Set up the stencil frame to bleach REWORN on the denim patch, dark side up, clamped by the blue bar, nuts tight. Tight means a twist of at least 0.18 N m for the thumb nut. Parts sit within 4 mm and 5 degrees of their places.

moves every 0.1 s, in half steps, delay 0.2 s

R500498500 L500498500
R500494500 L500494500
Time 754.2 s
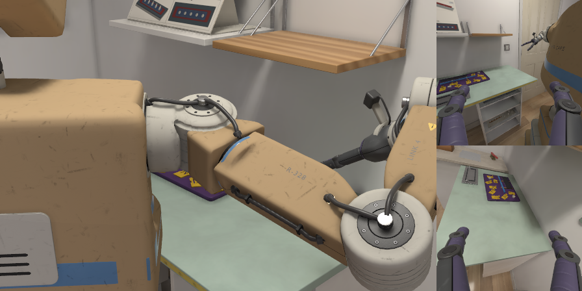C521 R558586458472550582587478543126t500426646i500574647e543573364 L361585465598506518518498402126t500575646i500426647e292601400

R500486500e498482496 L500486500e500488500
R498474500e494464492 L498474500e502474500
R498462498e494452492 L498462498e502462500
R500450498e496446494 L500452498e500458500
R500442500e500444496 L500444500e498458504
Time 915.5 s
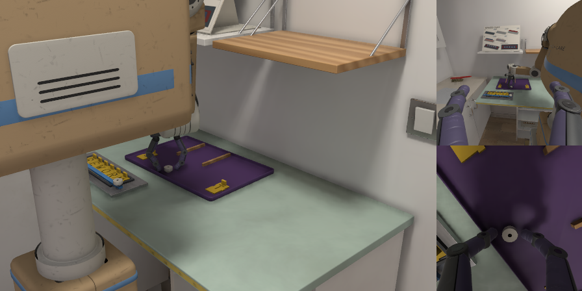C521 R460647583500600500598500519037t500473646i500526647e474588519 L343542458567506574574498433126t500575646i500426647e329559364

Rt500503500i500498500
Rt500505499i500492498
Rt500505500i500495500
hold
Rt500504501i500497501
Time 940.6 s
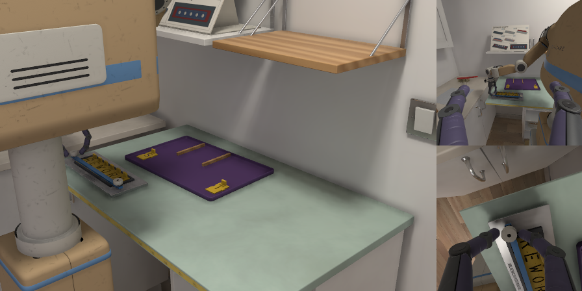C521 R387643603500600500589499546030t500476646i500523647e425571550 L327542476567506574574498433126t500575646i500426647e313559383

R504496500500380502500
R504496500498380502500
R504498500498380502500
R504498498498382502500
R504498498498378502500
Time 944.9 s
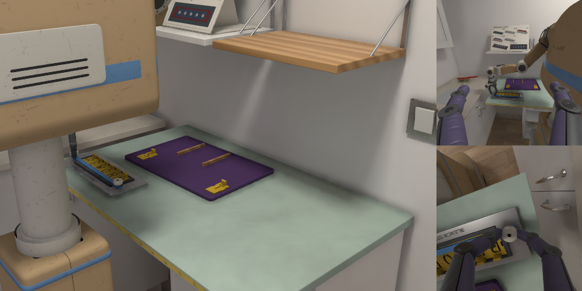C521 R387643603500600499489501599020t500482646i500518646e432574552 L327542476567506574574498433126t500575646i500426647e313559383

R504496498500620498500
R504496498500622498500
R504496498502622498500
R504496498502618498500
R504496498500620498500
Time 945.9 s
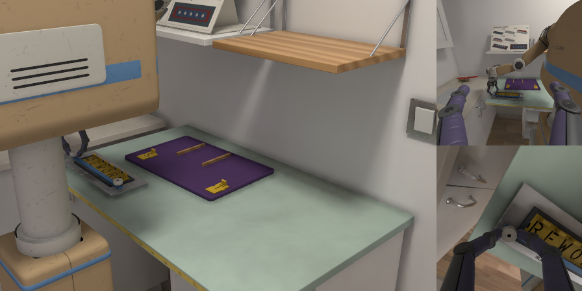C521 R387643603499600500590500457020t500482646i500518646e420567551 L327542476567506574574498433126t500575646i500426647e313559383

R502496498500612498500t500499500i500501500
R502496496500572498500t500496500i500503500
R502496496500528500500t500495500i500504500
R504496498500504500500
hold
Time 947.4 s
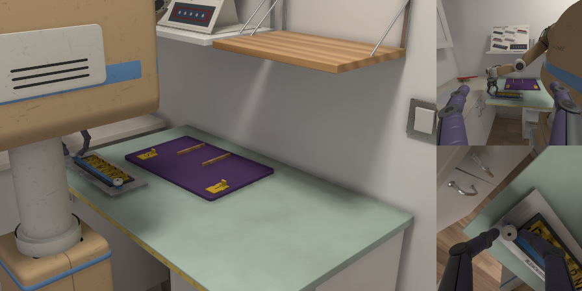C521 R386643603500600500599500514030t500476646i500523647e423569551 L327542476567506574574498433126t500575646i500426647e313559383

R504498500500380502500
R504498500498378502500
R504498500498378502500
R504496500500378502500
R504496500500378502500
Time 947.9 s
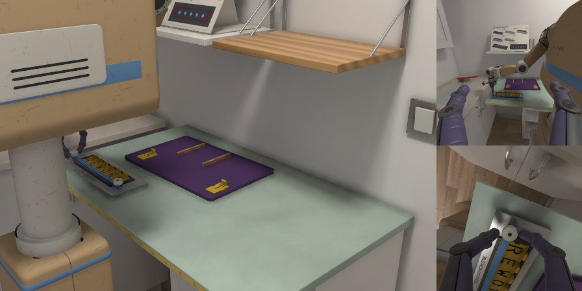C521 R387643603501600500531500595031t500476646i500523647e429574551 L327542476567506574574498433126t500575646i500426647e313559383

R504498500498382502500
R502498500498380502500
R502498500498380502500e507486526
R504498500498380502500
R502496498498380502500
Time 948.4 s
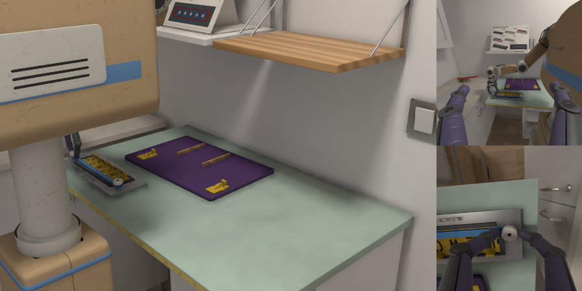C521 R387643603501600501436500577031t500476646i500523647e432574553 L327542476567506574574498433126t500575646i500426647e313559383

R502496498498382502500
R504498498498382500500
R504496500498378500500
R504496500498378500500
R504496500498378502500
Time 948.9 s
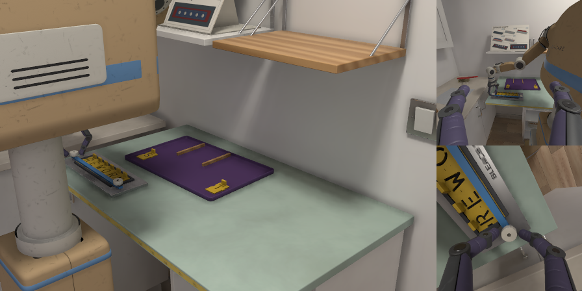C521 R387643602501600500403501478031t500476646i500523647e434569560 L327542476567506574574498433126t500575646i500426647e313559383

R504496498498382502500
R504496498498380500500t500505500i500495500
R504496498500380500500
R504496498500388502500t500505500i500495500
R504496498498426502500t500505500i500495500
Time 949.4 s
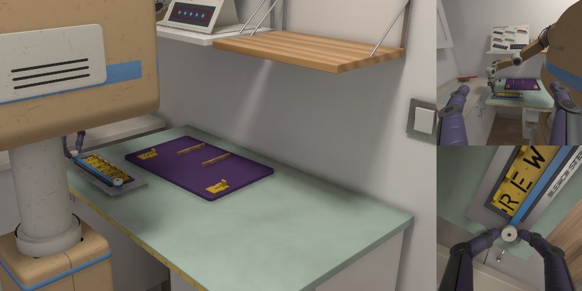C521 R387643603501600500488500401024t500480646i500520647e432559569 L327542476567506574574498433126t500575646i500426647e313559383

Rt500503499i500496499
R502498498500496500500t500506497i500490496
Rt500510496i500485494
R504496498
hold
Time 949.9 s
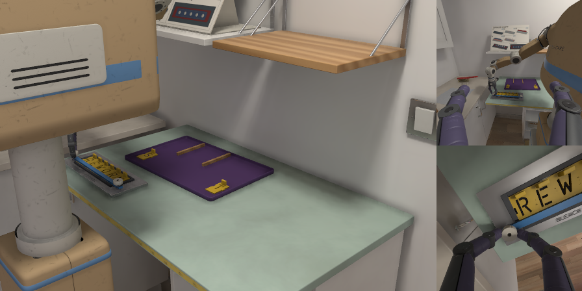C521 R387643603500600500521500402021t500481646i500518647e431557570 L327542476567506574574498433126t500575646i500426647e313559383

hold
R502496498500550500500
R502496498500598500500
R504496498500618500500
R504496498500620500500e507528480
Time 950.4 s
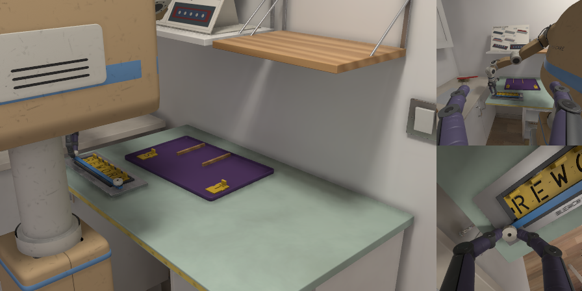C521 R387643603500600500496500400020t500482646i500518646e431558569 L327542476567506574574498433126t500575646i500426647e313559383

R502496498500624500500
R502496498502622500500
R502496498502620498500
R502496498500620500500
R502498498500624500500
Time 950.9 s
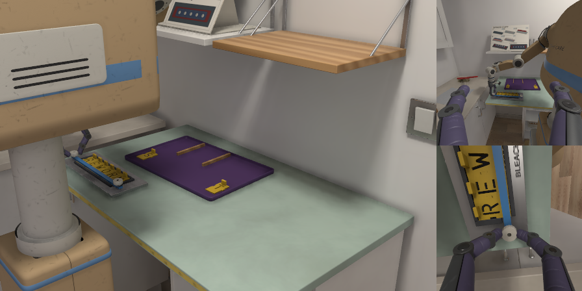C521 R387643603500600500409500458020t500482646i500518646e433565564 L328542476567506574574498433126t500575646i500426647e313559383

R504496498502620500500
R504496498502622500500
R504498498502620500500
R502498498502622498500
R502496500502618498500
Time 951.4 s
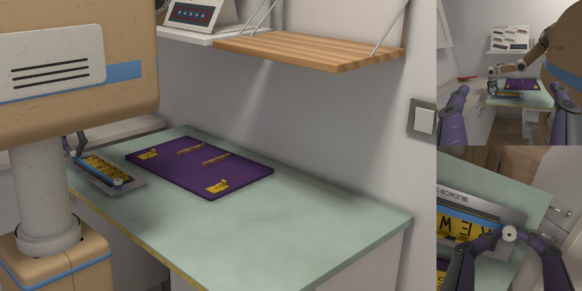C521 R387643603500600499431500572020t500482646i500518646e433573555 L327542476567506574574498433126t500575646i500426647e313559383

R502496498502620500500
R504498498502622500500
R502498498500620498500
R502496500500620498500
R504496500502618498500
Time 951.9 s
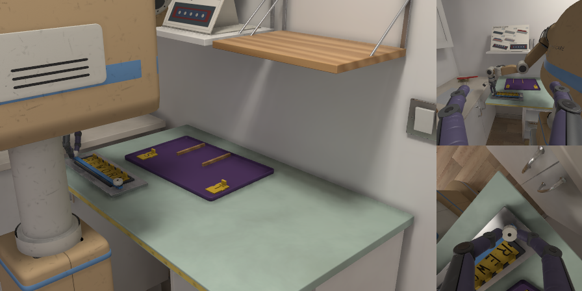C521 R387643603500600499534501594020t500482646i500518646e430574551 L327542476567506574574498433126t500575646i500426647e313559383

R502496498502618498500t500507497i500489496
R502496498502622498500t500502499i500496499
R504496498500610498500t500499500i500501500
R504496500500570498500t500497500i500503500
R502498500502526498500t500496500i500505500
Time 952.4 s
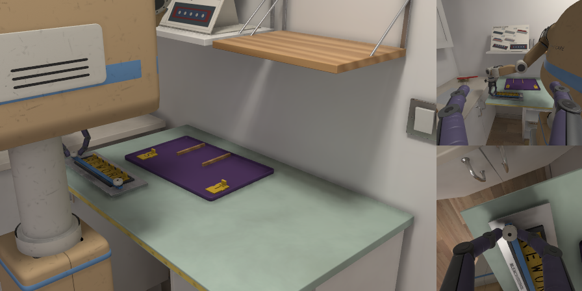C521 R387643602499600500597501523021t500481646i500519647e425571550 L327542476567506574574498433126t500575646i500426647e313559383

R504498500502504498500
Ri500502500
R504496500500490500500t500499500
R502496500500450500500
R502498500500406500500
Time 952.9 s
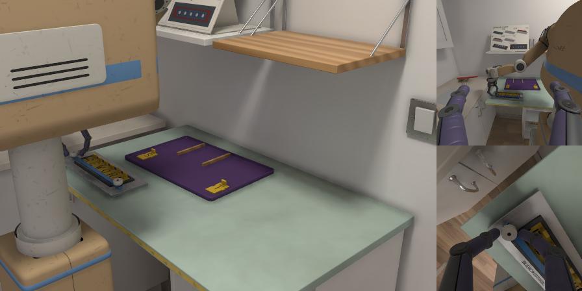C521 R387643602500600500600500504030t500477646i500523647e422569550 L327542476567506574574498433126t500575646i500426647e313559383

R504498500500384502500
R506498498500378502500
R504496500500380502500
R504496500498380502500
R504498500498378502500
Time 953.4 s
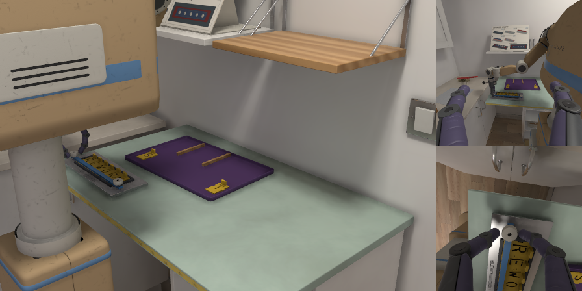C521 R387643602501600500551499586030t500477646i500523647e429573550 L328542476567506574574498433126t500575646i500426647e313559383

R504498498498380502500
R504498498500380502500
R502498500500380502500
R502498500498378502500
R502496500498378500500t500505500i500495500
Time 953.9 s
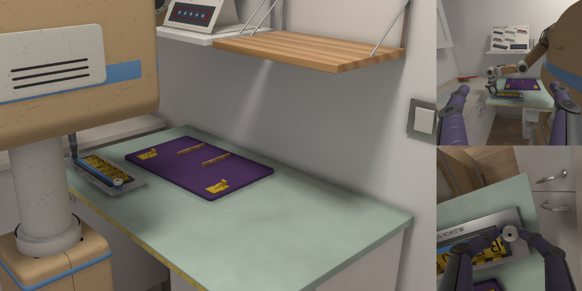C521 R387643602500600501455500589030t500477646i500523647e432574552 L327542476567506574574498433126t500575646i500426647e313559383

R502496500498380500500e503476534
R504496500498386502500t500505500i500495500
R504498498498428502500t500500499i500495500
R504496500498472502500t500504498i500495498
Rt500507497i500490496
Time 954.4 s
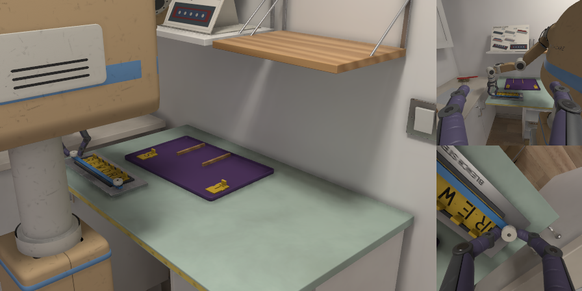C521 R387643603500600500400500502022t500480646i500519647e434570559 L327542476567506574574498433126t500575646i500426647e313559383

Rt500510497i500487494
R502496498500510500500i500487495
R502496498500550500500
R502496498502592500500
R504498498502614500500
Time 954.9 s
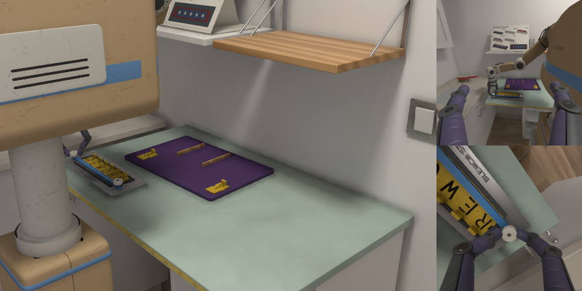C521 R387643603500600499401500514020t500482645i500518646e433570559 L327542476567506574574498433126t500575646i500426647e313559383

R504496498500612500500
R502496498500574500500
hold
R502496498502504500500
hold
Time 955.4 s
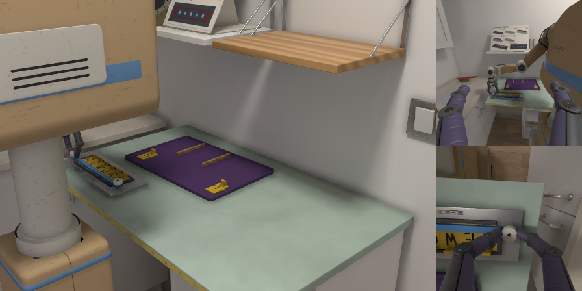C521 R387643603500600499436500576020t500482645i500518646e433573554 L327542476567506574574498433126t500575646i500426647e313559383

R504498498500500500500
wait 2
R502496498500504500500t500510496i500483493
R502496500500510500500t500517493i500473487
R502496500500522500500t500521491i500468484
R502496498500532500500t500522490i500468483
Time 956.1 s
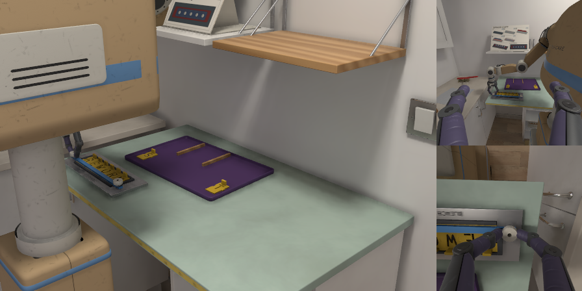C521 R387643602500600500437500578019t500482645i500518646e433573554 L327542476567506574574498433126t500575646i500426647e313559383

R504496498500536500500i500469484
R504496498500536500500t500521491
R504496498502536500500t500520491i500470485
R504496498502538500500
R504496498500538500500
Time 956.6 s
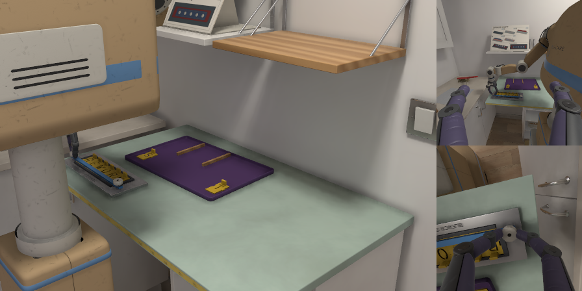C521 R387643603500600499459501591018t500483645i500517646e432574553 L327542476567506574574498433126t500575646i500426647e313559383

R502496498500536500500
R502496498500536500500
R504496498500538500500
R504496498500536500500t500519492i500471486
R502496498500536500500
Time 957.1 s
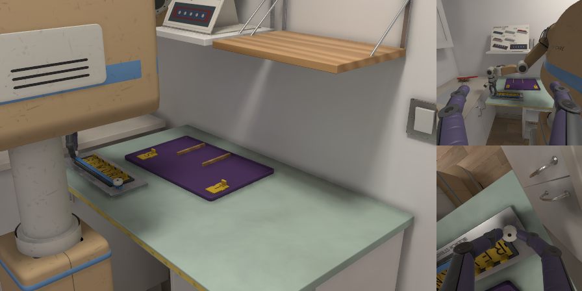C521 R387643603500600500495500600018t500483645i500517646e431574551 L327542476567506574574498433126t500575646i500426647e313559383

R502496498500538500500
R504496498500538500500
R504496498500538500500
R504496498500538500500
R504496498500536498500t500518492i500472486
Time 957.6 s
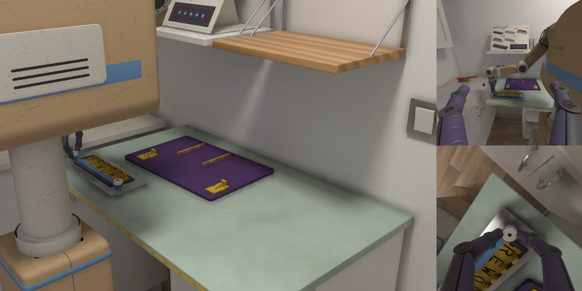C521 R387643602500600499525501597018t500483645i500518646e430574551 L327542476567506574574498433126t500575646i500426647e313559383

R504496498500534498500
R504496498502528500500
R504496498502518500500
R504496498500514500500
R504496498500514500500
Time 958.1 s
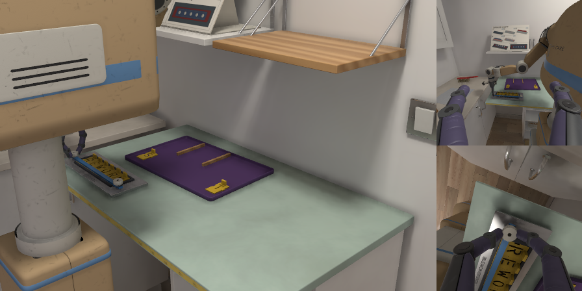C521 R387643603500600500555500584018t500483645i500518646e429574550 L327542476567506574574498433126t500575646i500426647e313559383

R504496498500514500500
R504498498500496500500
hold
hold
hold
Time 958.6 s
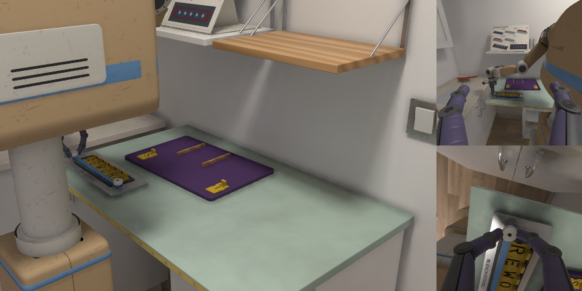C521 R387643603500600500558500582018t500483645i500518646e428573550 L327542476567506574574498433126t500575646i500426647e313559383

hold
Rt500510496i500483493
Rt500501500i500498500
Rt500498500i500502500
Rt500496500i500503500
R504498500t500493500i500506500
Rt500493500i500506499
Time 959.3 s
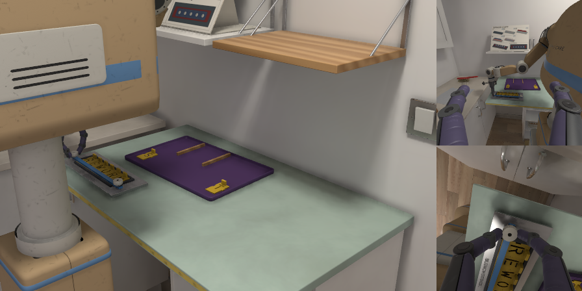C521 R387643602500600500558500582022t500482646i500520647e428573550 L327542476567506574574498433126t500575646i500426647e313559383

Rt500496500i500504500
hold
hold
hold
R502490498
R502482498
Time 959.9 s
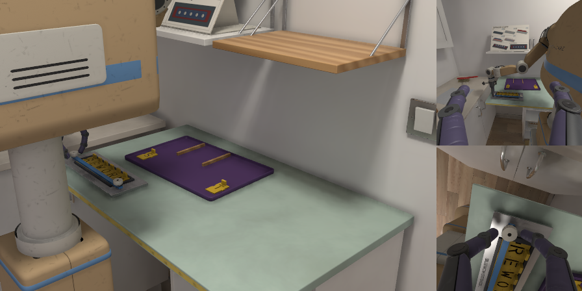C521 R387643603500600500558500582035t500474646i500526647e428573550 L327542476567506574574498433126t500575646i500426647e313559383

R504474500
R506468498t500493500i500506500
R510456490504500504500t500490500i500509500
R521444481512500510500
R535440465519500517500i500505500
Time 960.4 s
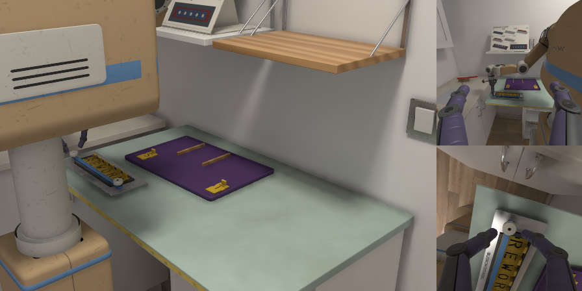C521 R387637602500600501558500582041t500471646i500529647e429574550 L327542476567506574574498433126t500575646i500426647e313559383

R546438452527500523500
R550440444531500527500
R552442442531500527500
R544450452525500523500
R533460463519498519500
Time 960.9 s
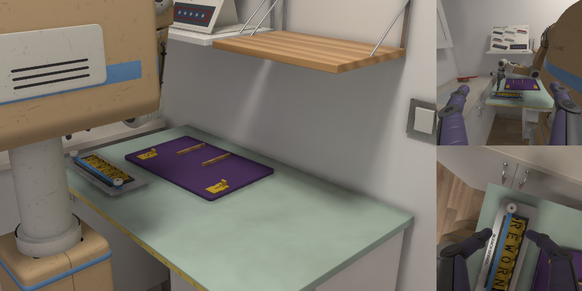C521 R396621592480595523558492581054t500464646i500535647e451587538 L328542476567506574574498433126t500575646i500426647e313559383

R521474479512500512500
R510488492506500504500
hold
hold
hold
